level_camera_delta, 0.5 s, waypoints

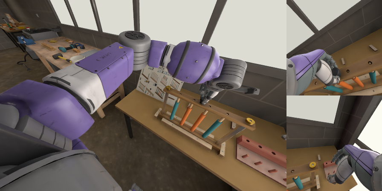R 468 290 126, -7 95 29, 97 0 23, 44, tips 15 17 124, 24 76 125, 6 76 126, -10 40 66. L 305 347 331, 0 100 0, -42 0 -91, 24, tips 16 -27 124, 23 -67 125, 6 -67 124, -10 -40 60. Base. Head 37 44. Camera 666, 0 70 72, 100 0 0

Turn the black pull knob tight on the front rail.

R500500500500500500501t500500500i500500500m500500500r500501499 L500500501500611500486t498493498i500503499m500502500r500499496
